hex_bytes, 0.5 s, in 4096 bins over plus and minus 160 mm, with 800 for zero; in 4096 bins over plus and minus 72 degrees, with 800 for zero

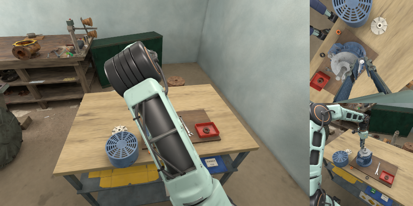R -38 533 599, 1 100 -1, -88 1 47, 22. Base. Head -7 40. Camera 710, 0 65 76, 100 0 0

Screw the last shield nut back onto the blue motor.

7FF805809802804192D6C800800800800800
